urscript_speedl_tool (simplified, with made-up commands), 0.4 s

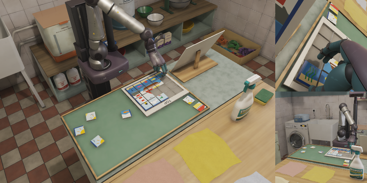R 87 891 1065, -2 100 1, 56 2 -83, 58, tips 15 10 124, 24 83 126, 7 83 126, -10 41 64, -21 39 59. Base. Camera 950, -4 70 71, 100 5 0

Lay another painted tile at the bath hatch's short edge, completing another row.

speedl(in_tool([-0.206, 0.112, -0.021, -0.03, 0.00, 0.22]), a=5)
rq_move(102)
set_thumb([0.000, 0.000, 0.000])
set_index([0.000, 0.000, 0.000])
set_middle([0.000, 0.000, 0.000])
set_ring([0.000, 0.000, 0.002])
set_little([0.000, 0.000, 0.003])
set_base([0.000, 0.000, 0.000])
